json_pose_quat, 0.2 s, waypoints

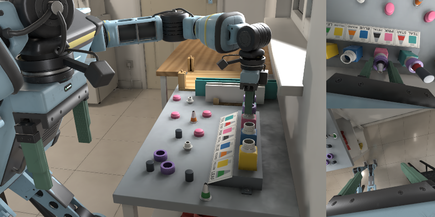R 340 -314 271, 0 0 -100, 0 -100 0, 110. L 614 240 117, 0 -1 -100, 15 99 -1, 39. Base. Camera 581 -666 515, -23 88 -41, 97 23 -5
{"right": {"position": [0.340, -0.314, 0.271], "rotation": [0.000, -1.000, 0.001, 0.000], "gripper": 0.110}, "left": {"position": [0.614, 0.240, 0.117], "rotation": [0.000, 0.073, 0.997, -0.004], "gripper": 0.039}, "base": [0.000, 0.000, 0.000]}

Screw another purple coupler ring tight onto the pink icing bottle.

{"right": {"position": [0.339, -0.313, 0.270]}, "left": {"position": [0.614, 0.240, 0.116], "rotation": [0.000, 0.207, 0.978, -0.004], "gripper": 0.033}, "base": [-0.001, 0.000, 0.000]}
